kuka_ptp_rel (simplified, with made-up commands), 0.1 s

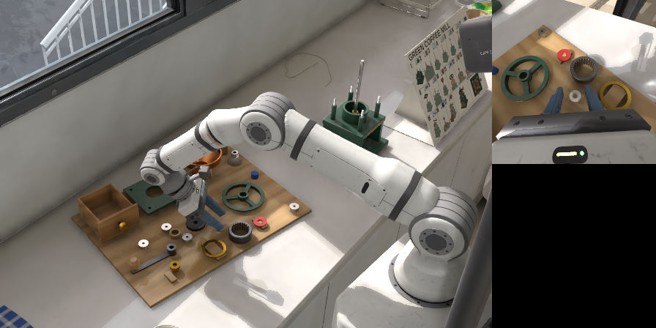R joints -17 68 67 -16 85 -16, 592 95 42, -51 -44 -74, -65 76 -1, 42. Torso joints 536. Base. Camera -281 953 1233, 52 -57 -64, -73 -69 2

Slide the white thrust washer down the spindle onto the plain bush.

PTP_REL {A1 -0.03, A2 0.51, A3 -0.22, A4 0.01, A5 -0.28, A6 0.10}
